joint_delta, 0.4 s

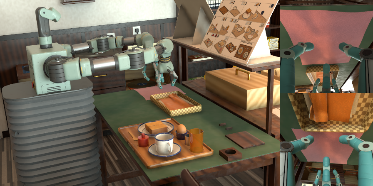R joints 93 14 -90 54 -109 94 44, 660 -61 86, 9 25 -96, -84 53 6, 65, tips 0 -40 147, 35 20 146, -35 20 147. L joints 92 18 -87 51 -110 99 29, 668 119 82, 6 -26 -96, 89 45 -6, 65, tips 0 40 147, 35 -20 147, -35 -20 147. Torso joints 241. Base. Camera -201 -2000 702, 32 90 -30, 93 -36 -6

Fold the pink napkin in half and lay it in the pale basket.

R488430495406512508468500t500500500i500500500m500500500 L494502487435516522423499t500500500i500500500m500500500 B500500500
